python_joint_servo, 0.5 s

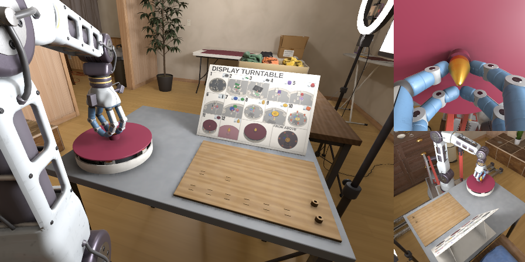R joints -40 -7 113 1 76 114, 564 229 851, -3 -1 -100, 26 -96 0, 22, tips 19 -19 147, 18 19 146, -18 7 142, -18 -8 142. Torso joints 62. Base. Camera 246 -306 1168, 75 47 -48, 55 -83 5
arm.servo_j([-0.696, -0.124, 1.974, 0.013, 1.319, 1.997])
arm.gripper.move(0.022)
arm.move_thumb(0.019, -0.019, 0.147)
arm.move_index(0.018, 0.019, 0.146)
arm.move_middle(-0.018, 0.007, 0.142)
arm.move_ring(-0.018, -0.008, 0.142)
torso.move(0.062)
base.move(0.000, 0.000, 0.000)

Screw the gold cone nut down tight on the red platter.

arm.servo_j([-0.712, -0.107, 1.958, 0.032, 1.292, 2.910])
arm.gripper.move(0.007)
arm.move_thumb(0.019, -0.009, 0.143)
arm.move_index(0.018, 0.007, 0.142)
arm.move_middle(-0.018, 0.006, 0.142)
arm.move_ring(-0.018, -0.007, 0.142)
